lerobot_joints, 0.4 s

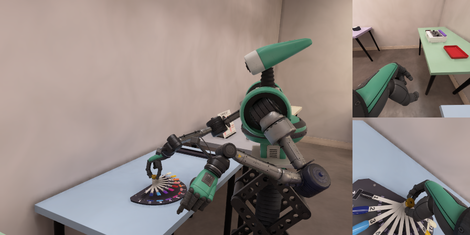R joints 57 4 -76 73 14 -84 86, 534 58 72, 1 1 -100, 95 -32 0, 22, tips 14 28 124, 24 65 125, 6 65 125, -10 42 56, -22 41 51. L joints -39 22 58 135 24 -74 84, 261 584 219, 54 1 -84, 5 -100 2, 21, tips 15 -22 124, 15 -72 125, 7 -44 74, -9 -40 66, -21 -39 60. Torso joints 291. Base. Camera 64 1428 677, 25 -95 -20, -96 -27 4
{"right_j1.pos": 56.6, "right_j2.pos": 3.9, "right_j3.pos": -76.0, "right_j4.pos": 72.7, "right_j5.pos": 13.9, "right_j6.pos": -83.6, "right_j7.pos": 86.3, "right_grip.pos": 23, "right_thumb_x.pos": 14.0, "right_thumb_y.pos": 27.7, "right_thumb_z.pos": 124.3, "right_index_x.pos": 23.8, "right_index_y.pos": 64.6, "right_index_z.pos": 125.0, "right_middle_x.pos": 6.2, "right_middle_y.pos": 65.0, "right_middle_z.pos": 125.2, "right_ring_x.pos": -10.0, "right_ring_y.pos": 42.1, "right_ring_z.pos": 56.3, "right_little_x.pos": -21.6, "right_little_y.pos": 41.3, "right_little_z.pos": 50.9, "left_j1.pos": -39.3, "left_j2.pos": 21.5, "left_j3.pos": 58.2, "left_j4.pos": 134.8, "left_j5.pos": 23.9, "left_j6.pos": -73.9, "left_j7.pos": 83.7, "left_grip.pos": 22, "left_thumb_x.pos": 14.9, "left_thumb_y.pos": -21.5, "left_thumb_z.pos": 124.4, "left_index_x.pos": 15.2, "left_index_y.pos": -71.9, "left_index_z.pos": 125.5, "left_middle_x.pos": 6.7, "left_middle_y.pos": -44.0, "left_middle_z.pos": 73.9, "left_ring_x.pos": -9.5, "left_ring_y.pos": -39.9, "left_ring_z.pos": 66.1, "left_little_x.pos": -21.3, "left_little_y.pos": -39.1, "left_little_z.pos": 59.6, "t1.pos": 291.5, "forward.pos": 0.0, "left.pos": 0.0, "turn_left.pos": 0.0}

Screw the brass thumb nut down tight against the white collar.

{"right_j1.pos": 61.4, "right_j2.pos": 17.4, "right_j3.pos": -81.0, "right_j4.pos": 80.6, "right_j5.pos": 34.9, "right_j6.pos": -54.5, "right_j7.pos": 44.1, "right_grip.pos": 33, "right_thumb_x.pos": 14.4, "right_thumb_y.pos": 22.6, "right_thumb_z.pos": 124.5, "right_index_x.pos": 23.9, "right_index_y.pos": 71.1, "right_index_z.pos": 125.1, "right_middle_x.pos": 6.2, "right_middle_y.pos": 70.5, "right_middle_z.pos": 125.3, "right_ring_x.pos": -10.1, "right_ring_y.pos": 41.5, "right_ring_z.pos": 57.2, "right_little_x.pos": -20.9, "right_little_y.pos": 40.5, "right_little_z.pos": 51.7, "left_j1.pos": -39.3, "left_j2.pos": 21.6, "left_j3.pos": 58.2, "left_j4.pos": 134.7, "left_j5.pos": 24.0, "left_j6.pos": -73.8, "left_j7.pos": 83.7, "left_grip.pos": 23, "left_thumb_x.pos": 15.0, "left_thumb_y.pos": -21.4, "left_thumb_z.pos": 124.4, "left_index_x.pos": 15.2, "left_index_y.pos": -71.8, "left_index_z.pos": 125.5, "left_middle_x.pos": 6.7, "left_middle_y.pos": -44.0, "left_middle_z.pos": 74.1, "left_ring_x.pos": -9.5, "left_ring_y.pos": -39.9, "left_ring_z.pos": 66.3, "left_little_x.pos": -21.1, "left_little_y.pos": -39.2, "left_little_z.pos": 59.7, "t1.pos": 291.3, "forward.pos": 0.0, "left.pos": 0.0, "turn_left.pos": 0.0}
